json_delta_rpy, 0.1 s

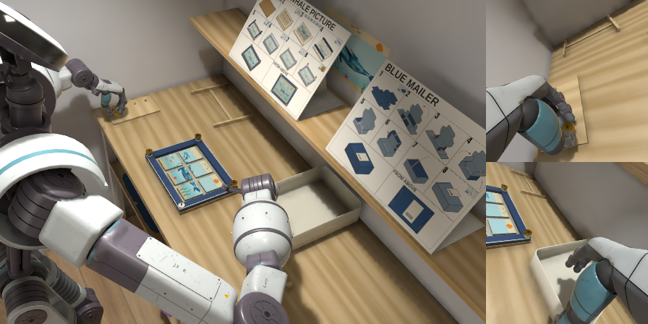R 618 -120 134, 0 0 -100, 82 58 0, 110, tips 22 -7 153, 34 123 155, 9 123 155. L 421 686 52, -1 0 -100, -96 -28 1, 15, tips 22 -41 153, 34 -76 154, 9 -76 154. Base. Camera -26 -972 1342, 40 61 -68, 86 -51 5

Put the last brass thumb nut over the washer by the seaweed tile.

{"left": {"position": {"x": 0.6, "y": -13.5, "z": 3.5}, "rotation": {"roll": 0.0, "pitch": 0.0, "yaw": -1.5}, "grip": 0.00}}
